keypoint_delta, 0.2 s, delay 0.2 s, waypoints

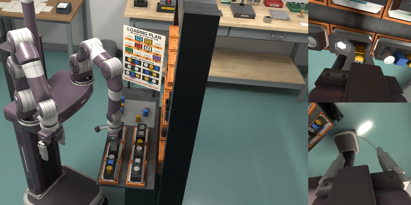R -349 1039 999, 0 100 1, -47 1 -88, 94. L -124 1325 1321, 0 100 0, -5 0 -100, 26. Base. Camera 1399, 4 60 80, 100 -7 0

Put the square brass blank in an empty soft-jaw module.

R501500500497501500499499499 L500506500501500526499499475 B500499500
